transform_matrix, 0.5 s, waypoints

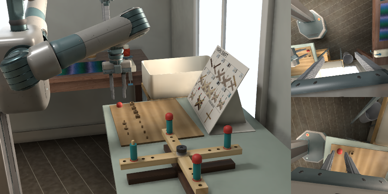R 429 197 63, 0 0 -100, 100 1 0, 41. L 424 542 345, 0 0 -100, 0 100 0, 128. Base. Camera 267 -1494 673, 16 93 -34, 98 -18 -4
right matrix: -0.006 1.000 -0.001 0.429 1.000 0.006 0.000 0.197 0.000 -0.001 -1.000 0.063; gripper: 0.041
left matrix: -1.000 -0.001 -0.002 0.424 -0.001 1.000 -0.002 0.542 0.002 -0.002 -1.000 0.345; gripper: 0.128
base: 0.000 0.000 0.000

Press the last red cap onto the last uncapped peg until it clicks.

right matrix: -0.006 1.000 -0.001 0.429 1.000 0.006 0.000 0.196 0.000 -0.001 -1.000 0.022
left matrix: -1.000 -0.001 -0.001 0.424 -0.001 1.000 -0.001 0.542 0.001 -0.001 -1.000 0.345
